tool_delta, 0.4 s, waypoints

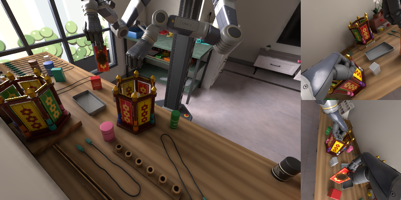R -238 253 702, 0 100 -1, 30 0 -95, 0, tips 15 39 123, 24 50 125, 6 51 125, -10 43 56, -22 42 51. L -71 312 591, -16 99 1, 63 9 77, 0, tips 35 -65 102, 20 -43 63, 5 -40 64, -10 -37 59, -22 -38 55. Base. Camera 1307, 3 64 77, 100 -4 0

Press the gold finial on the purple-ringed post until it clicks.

R499500501500500500500t508549464i490467477m497471477r500500500l501499501 L491513544499499500500t501500500i500500500m501501500r500500500l500500500 B501500500
